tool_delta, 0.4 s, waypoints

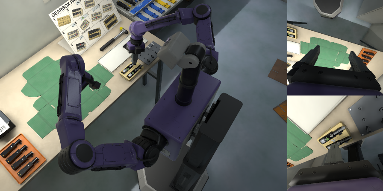R -60 1182 924, -12 95 -30, 91 23 34, 1. L -262 950 560, 0 100 0, -57 0 -82, 94. Base. Camera 1260, 0 86 50, 100 0 0

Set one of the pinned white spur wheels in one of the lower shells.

R500485537482516454502 L500500500 B500500500
